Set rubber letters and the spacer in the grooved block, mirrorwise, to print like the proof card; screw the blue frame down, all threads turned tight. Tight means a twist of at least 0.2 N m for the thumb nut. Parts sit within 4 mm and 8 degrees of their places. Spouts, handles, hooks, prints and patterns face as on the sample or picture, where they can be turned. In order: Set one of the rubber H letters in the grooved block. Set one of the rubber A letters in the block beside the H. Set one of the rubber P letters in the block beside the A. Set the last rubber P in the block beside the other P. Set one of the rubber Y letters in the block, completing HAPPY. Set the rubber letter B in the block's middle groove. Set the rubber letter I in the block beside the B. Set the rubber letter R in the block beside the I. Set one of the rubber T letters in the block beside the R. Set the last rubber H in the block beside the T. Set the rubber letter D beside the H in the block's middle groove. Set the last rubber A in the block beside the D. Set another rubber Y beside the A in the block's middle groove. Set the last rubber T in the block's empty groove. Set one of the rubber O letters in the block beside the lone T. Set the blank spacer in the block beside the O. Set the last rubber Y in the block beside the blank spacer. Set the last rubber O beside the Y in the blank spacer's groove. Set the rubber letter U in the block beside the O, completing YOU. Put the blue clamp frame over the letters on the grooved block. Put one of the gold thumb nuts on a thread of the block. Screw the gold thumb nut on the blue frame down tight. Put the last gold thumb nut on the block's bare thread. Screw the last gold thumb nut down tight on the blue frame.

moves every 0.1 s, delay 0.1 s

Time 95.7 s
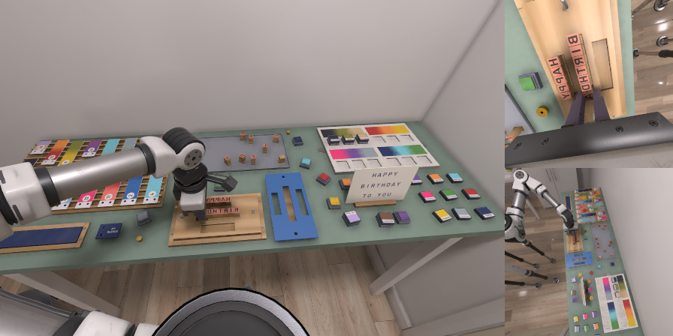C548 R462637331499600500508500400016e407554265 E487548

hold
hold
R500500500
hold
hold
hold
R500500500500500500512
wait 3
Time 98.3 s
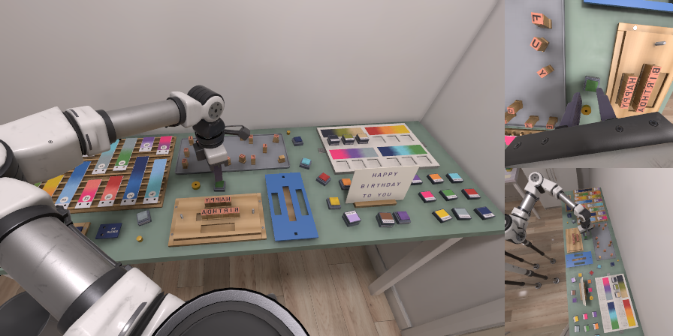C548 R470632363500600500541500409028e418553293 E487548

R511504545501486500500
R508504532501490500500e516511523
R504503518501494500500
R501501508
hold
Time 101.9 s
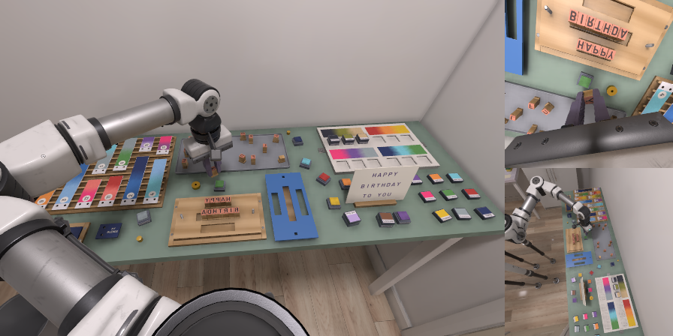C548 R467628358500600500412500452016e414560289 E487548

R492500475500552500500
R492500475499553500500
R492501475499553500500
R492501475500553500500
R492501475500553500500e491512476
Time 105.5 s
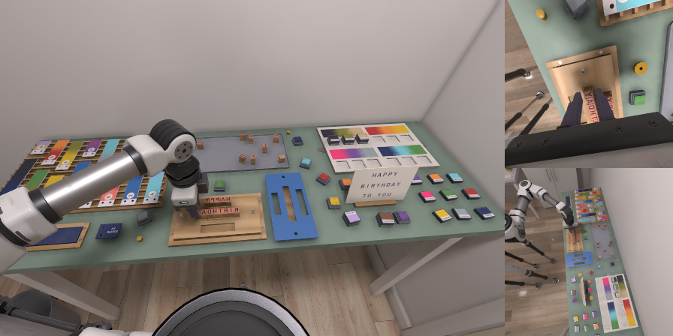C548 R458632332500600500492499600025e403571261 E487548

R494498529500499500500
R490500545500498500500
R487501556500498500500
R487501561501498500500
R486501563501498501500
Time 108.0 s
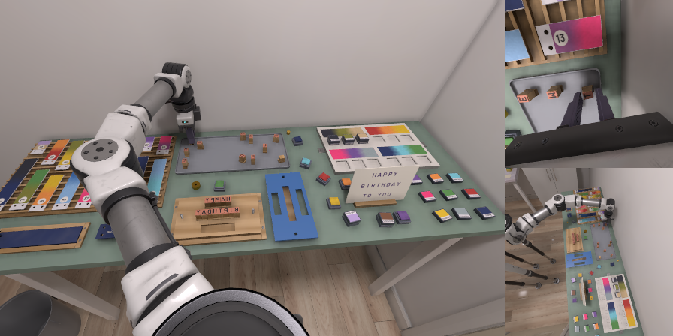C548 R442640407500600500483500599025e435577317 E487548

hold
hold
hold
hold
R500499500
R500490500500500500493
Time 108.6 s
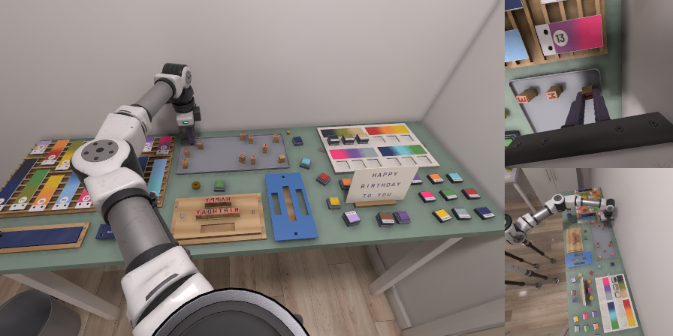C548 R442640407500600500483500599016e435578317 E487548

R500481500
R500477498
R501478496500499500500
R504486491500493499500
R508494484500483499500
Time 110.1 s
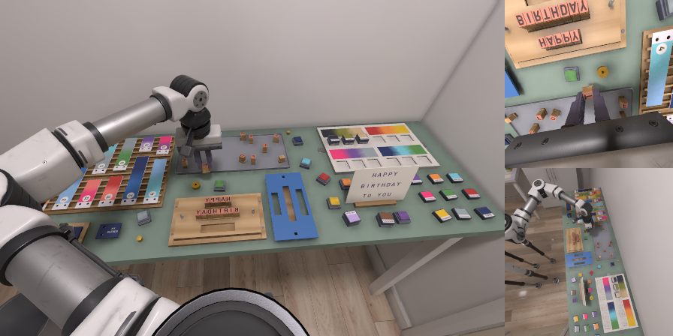C548 R462628362500600501403500477016e412565287 E487548

R523501449499445499500
R523502449499446499500
R523502450499447499500e497485481
R522502453499450500500e498486485
R517502464499462500500
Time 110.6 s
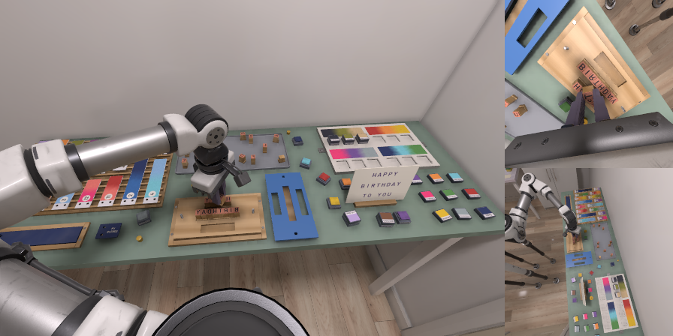C548 R475628335500600501467501405016e409557275 E487548

R511502477499475500500
R505501489500487499500
hold
R500500500
hold
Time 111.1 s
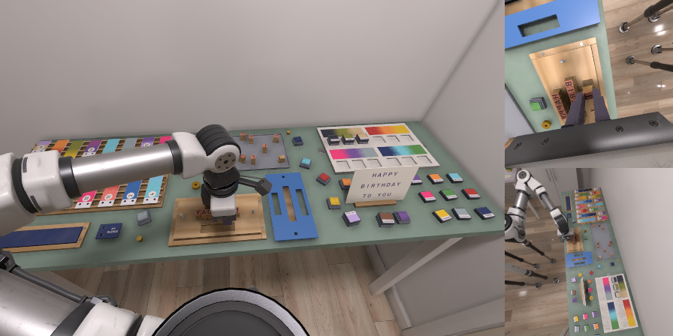C548 R480629324500600501509501400016e409553271 E487548

hold
hold
R501505500
R501511500
R501513501
R501511500
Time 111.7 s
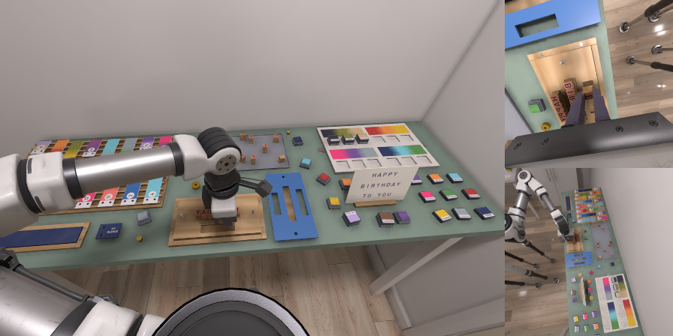C548 R480632324500600501508501400016e409554272 E487548

R501509500
R500507500
R500506500
R501505500
R501504500
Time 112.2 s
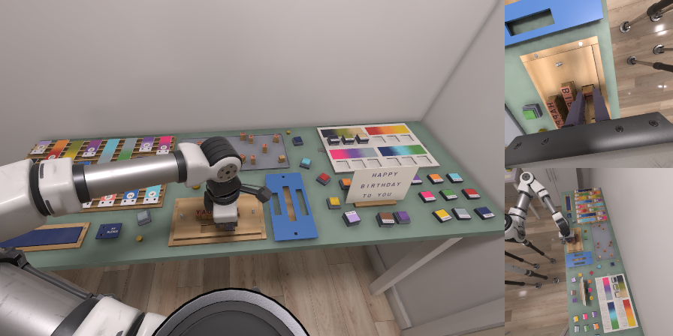C548 R480636324500600501508501400016e409556274 E487548

R501504500
hold
hold
R500500500
hold
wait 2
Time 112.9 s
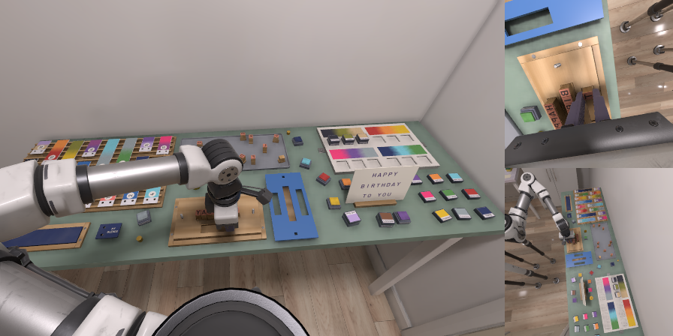C548 R481638324500600501508501400016e409557275 E487548

R500500500500500500510
R500500500500500500509
hold
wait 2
R500495500
R501489500
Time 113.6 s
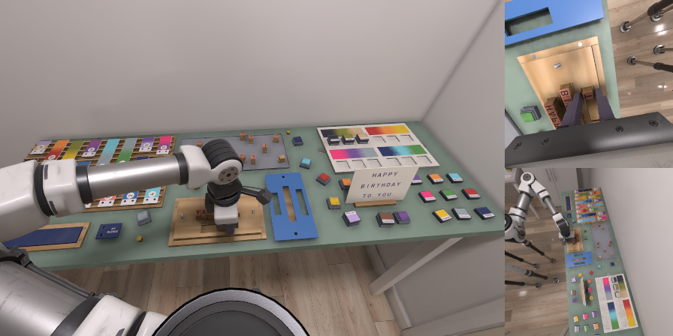C548 R481637324500600501508501400025e409557275 E487548

R500486501
R499487503
R496491510499504500500
R493496518500510500500
R487499533500521500500
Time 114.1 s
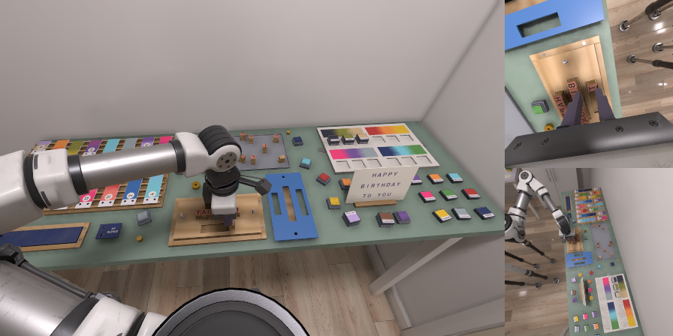C548 R480631327500600501504501400025e409554274 E487548

R480500548500531500500
R476501558500537500500
R475501562501540500500
R474501564501540500500
R474502564501540501500
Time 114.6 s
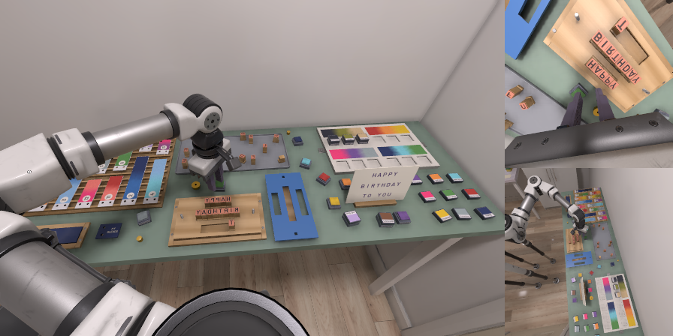C548 R468631355501600500445500417025e411560284 E487548

R474503564501541501500
R474504564501541501500
R474504562501539501500
R476504559501537501500
R481503547501530501500
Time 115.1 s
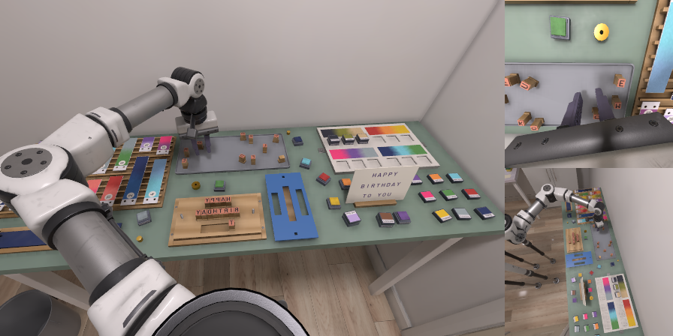C548 R454633388500600499403500476025e421568303 E487548

R487503531501520501500
R493502516501510501500
hold
hold
hold
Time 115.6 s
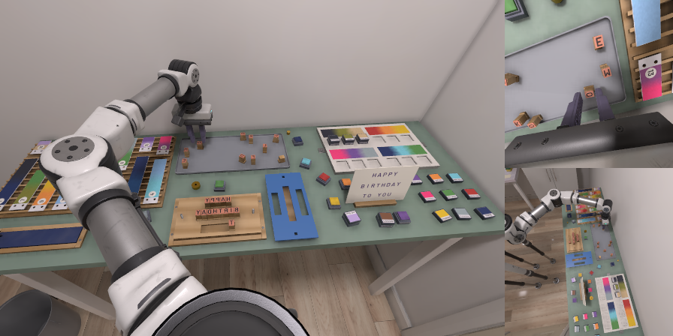C548 R449634399500600500400500501025e430572312 E487548

R500504501500498500500
R499509501500497500500
R500512501500497500500
R500511500
R500507500
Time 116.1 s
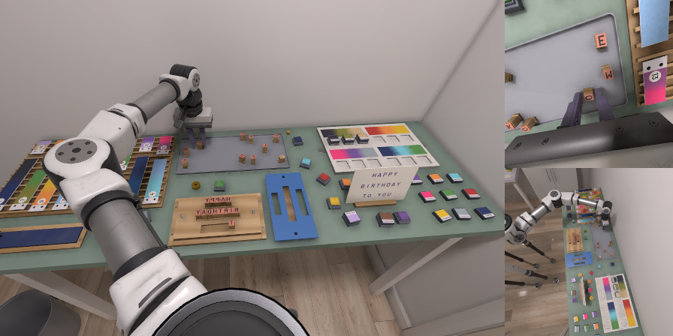C548 R449638400500600500400500497025e430573313 E487548

R500504500501500500484
hold
hold
hold
hold
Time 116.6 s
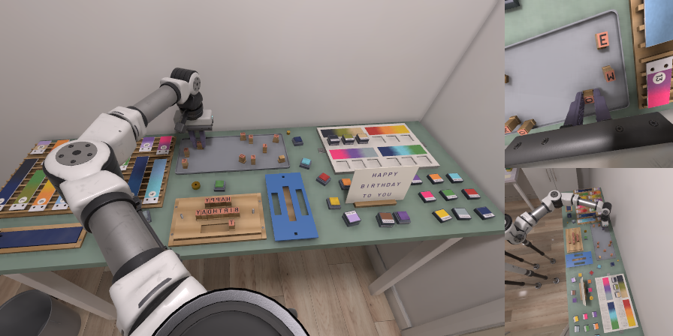C548 R449640400500600501400500497017e429574312 E487548

hold
R500498500
R500490500500500500493
R500482500
R501477499
R501478496499501500500
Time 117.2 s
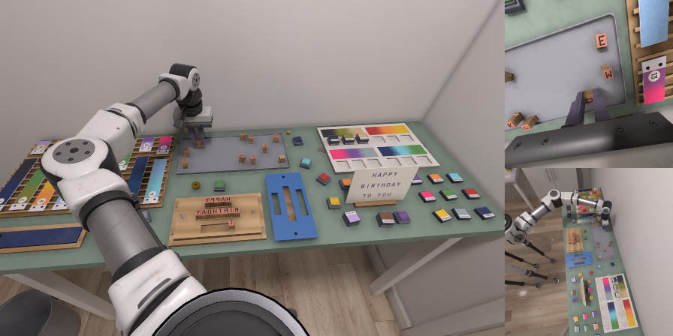C548 R449636400500600501400500497016e429572312 E487548

R503486489499505500500
R507494479500511500500
R513497463500521500500
R518497449499529499500e473498467
R521497440499534499500e473500464
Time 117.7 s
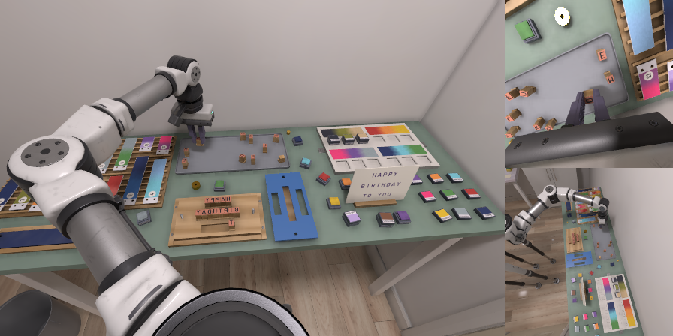C548 R453629390499600501401499515016e424568305 E487548

R523498437499536500500
R523499436499537500500
R523499435499537500500
R523500435499536500500
R523501436499536500500
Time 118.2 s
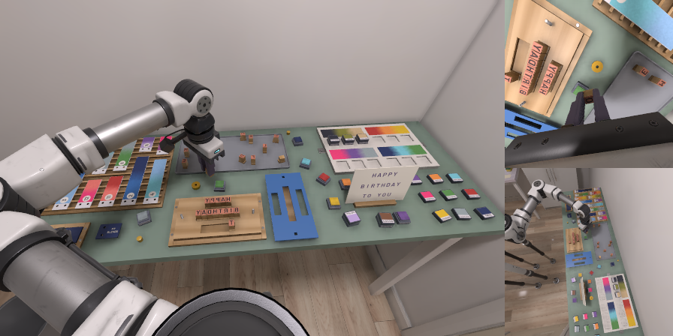C548 R465628357499600501431499573016e411567285 E487548

R522503439499536500500
R520503443499533500500
R515503457499525499500
R510502473499516499500e497506490
R505502487499508500500e498504496
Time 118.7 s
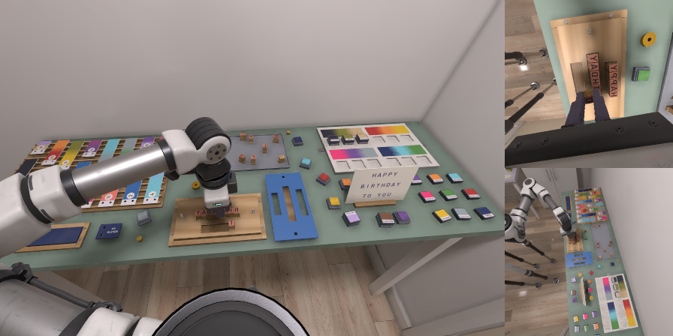C548 R475629327499600501484498599016e405567271 E487548

R502501496e499504500
Re500501501
hold
hold
R500505500
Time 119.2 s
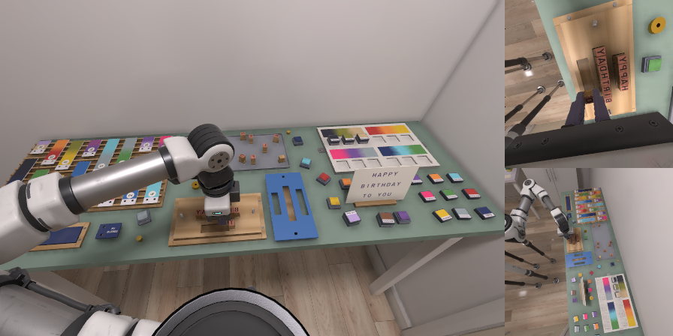C548 R477629324499600501491499600016e405568270 E487548

R500510500
R500513500
R500512500
R500509500
R500507500
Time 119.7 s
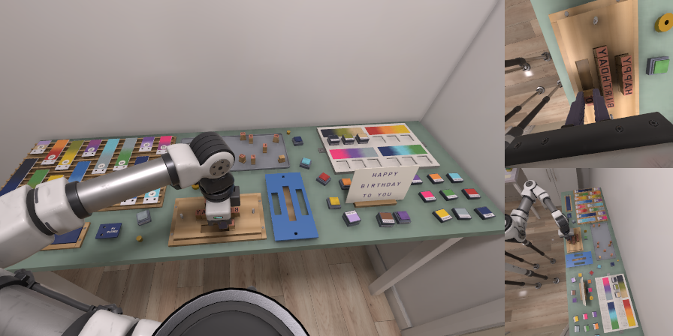C548 R477634324499600501491499600016e405570270 E487548

R500506500
R501505500
R502505500
R502504500
R501502501
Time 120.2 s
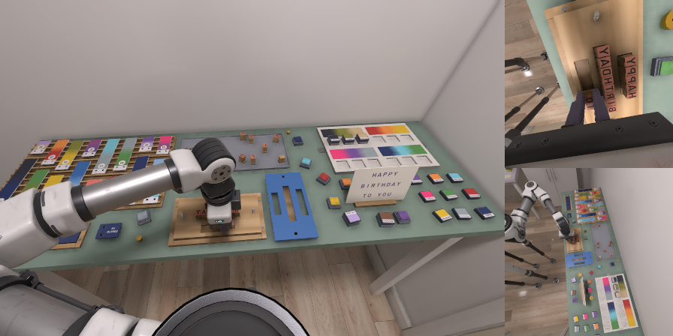C548 R477637324499600501491499600016e405572271 E487548

hold
hold
R500500500
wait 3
R500500500500500500510
R500500500500500500509
hold
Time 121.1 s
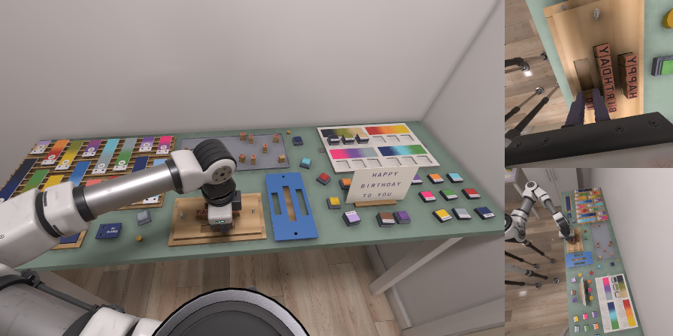C548 R477637324499600501491499600017e405572271 E487548

hold
R500498500
R500492500
R500487501
R501486502
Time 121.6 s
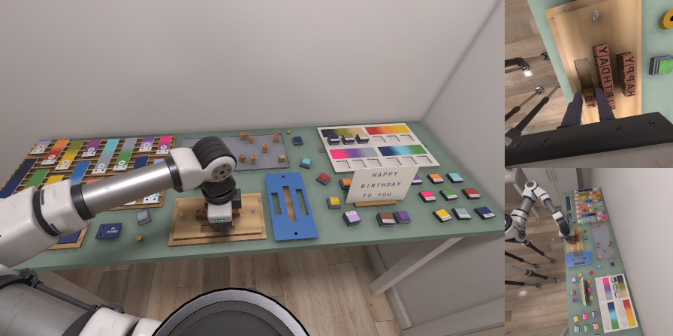C548 R477635324499600501491499600025e405571271 E487548

R503488505500502500500
R507493511500506500500
R514497521500513500500
R523500534500522500500
R529501544500529500500
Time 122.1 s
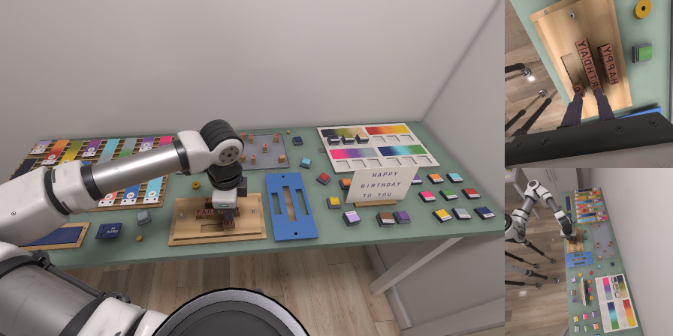C548 R482631331499600501506499600025e407569278 E487548

R533501549500533500500
R534501552500534500500
R534501553501535500500
R534502552501535499500
R534503552500534500500
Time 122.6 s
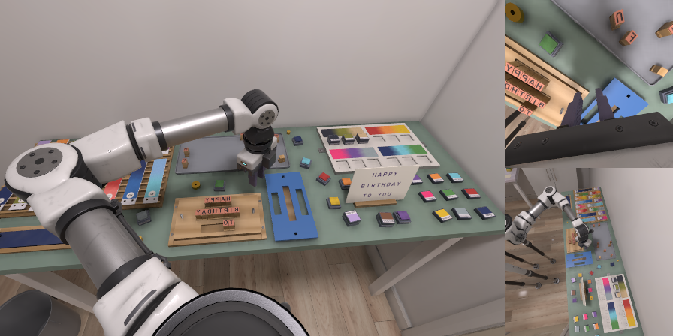C548 R500631358500600500563500578025e423571306 E487548

R534504552501534500500
R533504550501533500500
R529504544501529500500
R521503532501521500500
R512503519501512500500
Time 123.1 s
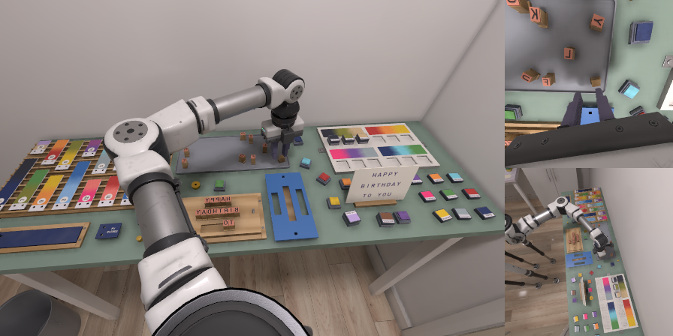C548 R517633383500600499595500530025e446574325 E487548

R504501508501505500500
hold
R499500501
hold
R499502500500499500500
R499507500500495500500
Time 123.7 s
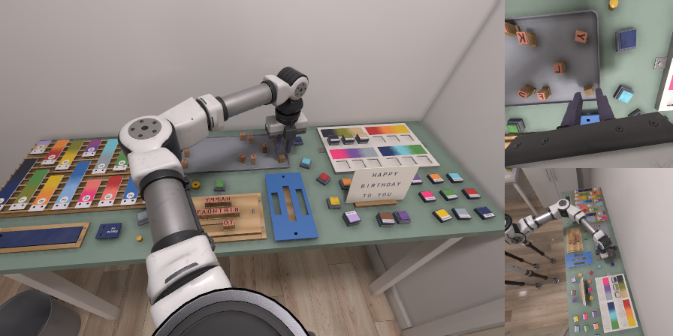C548 R519634387500600500597500523025e451574328 E487548

R499512500500493500500
R499515500500495500500
R500513500
R500508500
R500504500500500500484
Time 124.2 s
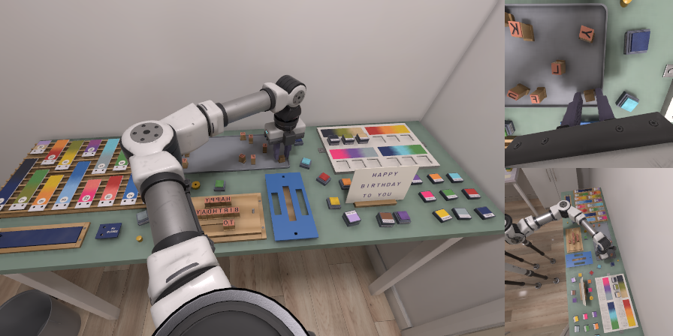C548 R518640387500600500595500530025e451577328 E487548

hold
hold
hold
hold
hold
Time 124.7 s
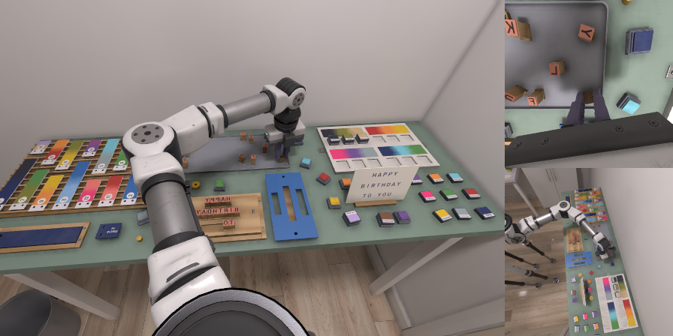C548 R518641387500600500595500530016e451578328 E487548

R500496500500500500493
R500488500
R500480500
R499477499
R496480495500499500500
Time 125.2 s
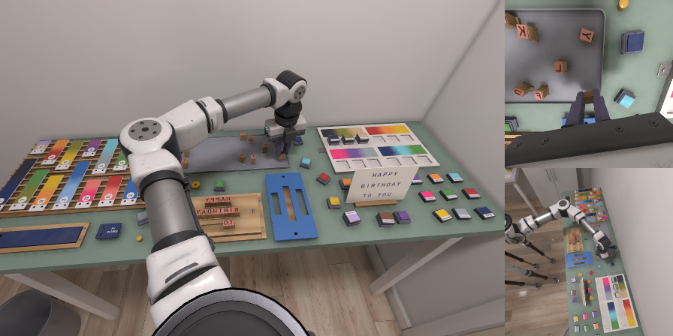C548 R518635387500600500595500530016e451575328 E487548

R492488489500494500500
R485495479500488500500
R476497466500479499500e465501478
R468497455499472499500e458499470
R464497449499469500500e455496463
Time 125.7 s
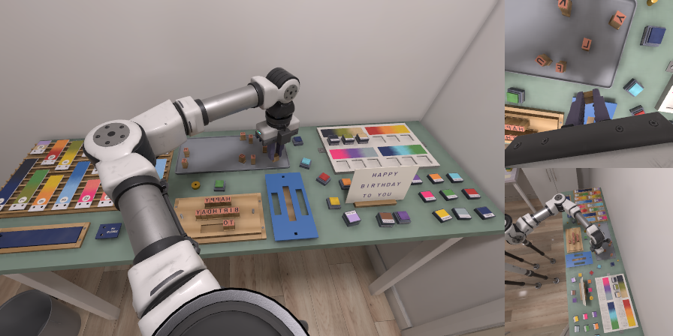C548 R510630375500600501585499552016e441572322 E487548

R462498447499468500500
R462499447499467500500
R462500448499467500500
R462501448499467500500
R463501448499467500500
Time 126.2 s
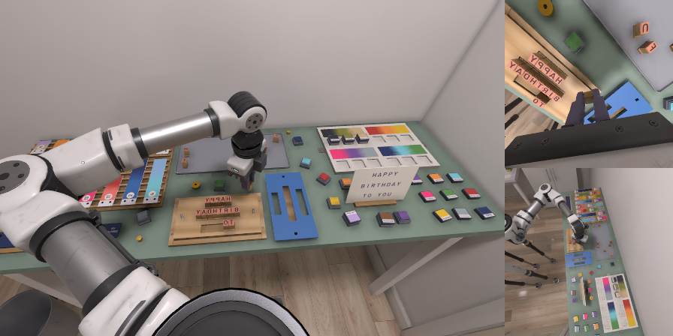C548 R490629347500600501541499591016e418569298 E487548

R464502449499468500500
R468503455499472500500
R477503468499480500500
R487502482499488500500
R494502493
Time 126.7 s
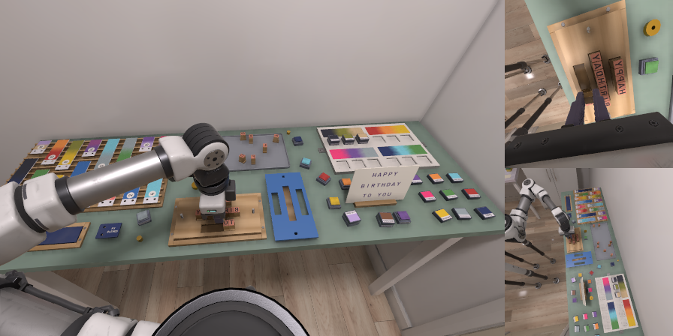C548 R474630325500600501494499600016e405568269 E487548

R498501498
R500500500
hold
R500502501
R499507500
R499511500
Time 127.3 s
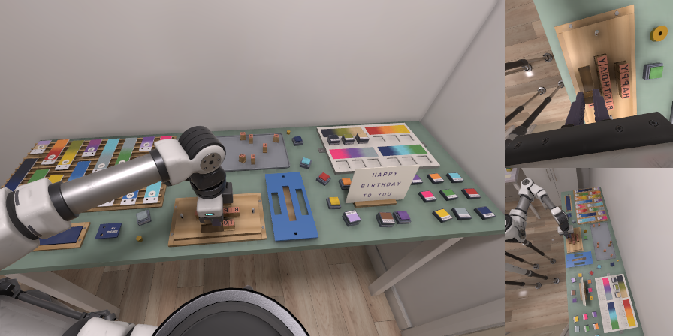C548 R473631323499600500491500600016e404568266 E487548

R500512500
R500511500
R500509500
R501506500501500500500
R501505500
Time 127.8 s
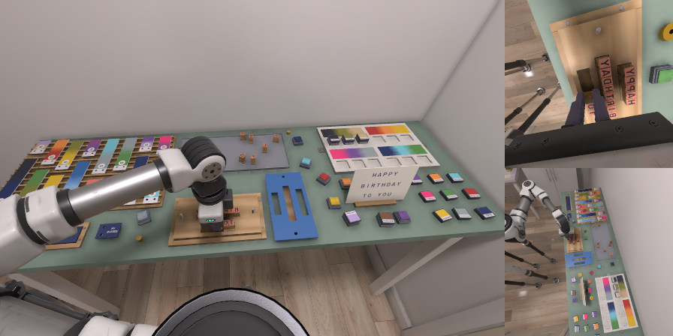C548 R473636323499600500491500600016e404571267 E487548

R501505500
R501505500
R502504500
hold
hold
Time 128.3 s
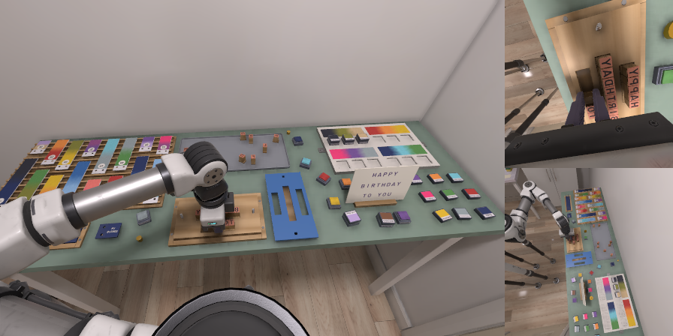C548 R473639323499600501491499600016e404572267 E487548

R500501500500500500510
R500501500500500500509
hold
hold
R500499500
R500493500e500499499
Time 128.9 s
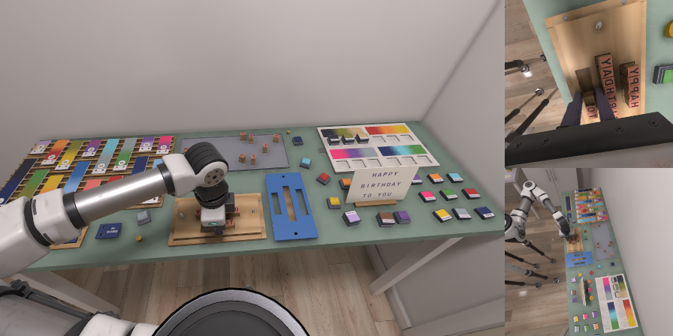C548 R474639323499600501491499600025e404572267 E487548

R500486500e501497500
R500483501
R501483503
R504489508500504500500
R507495515500509500500
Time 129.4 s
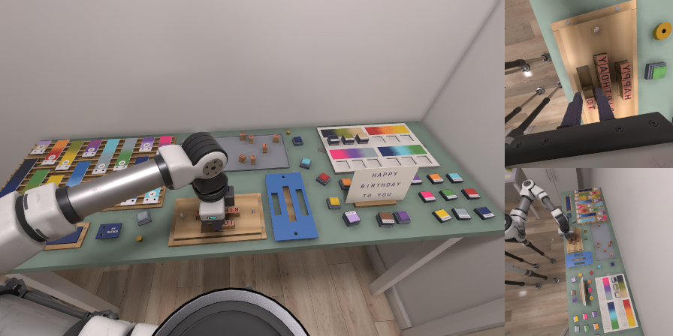C548 R474632324499600501491499600025e404570267 E487548

R513499528500517500500
R520500541500525500500
R524500550500530500500
R525500553500532500500
R526501553500533500500
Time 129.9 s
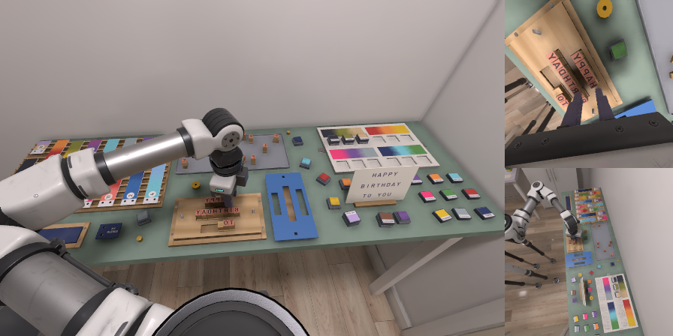C548 R482631341500600500527500596025e411570286 E487548

R526501553501533500500
R526501554501533500500
R525502554501533500500
R526502554501533500500
R526502554501533500500
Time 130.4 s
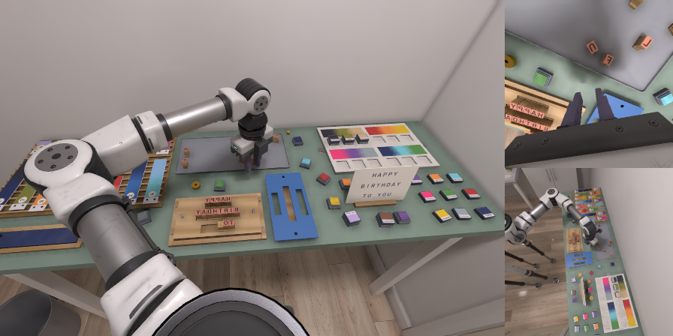C548 R496632370500600500578500562025e428572311 E487548

R526502554501534500500
R525503554501533500500
R524503553501532500500
R523504550501531501500
R518503539502524501500
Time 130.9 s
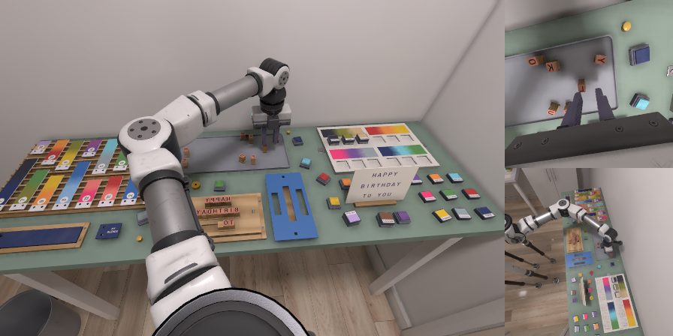C548 R510633399501600499600499505025e454575329 E487548

R512502526502516500500
R505501514501508500500
hold
hold
hold
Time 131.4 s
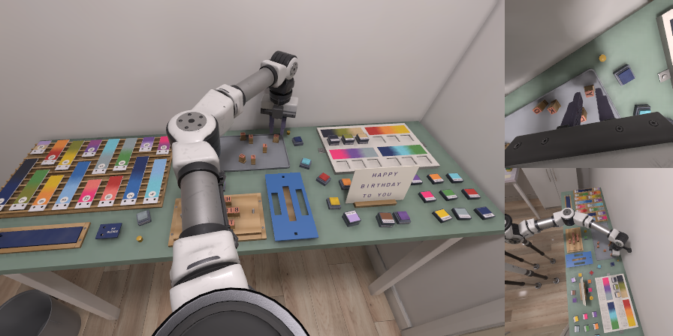C548 R516634411500600500598500479025e469576335 E487548

R500504500
R500509500
R500512500
R500512500
R500509500
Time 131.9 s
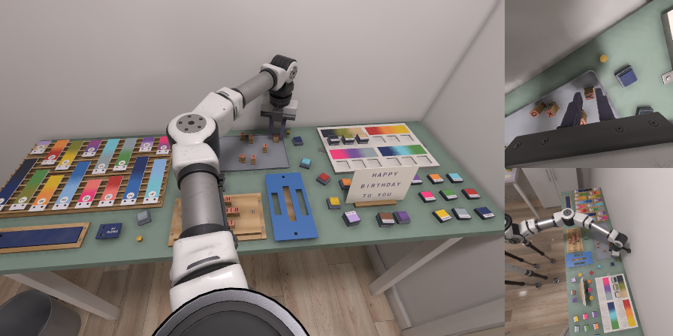C548 R516637411500600500598500479025e469577335 E487548

R500505500500500500484
hold
hold
hold
hold
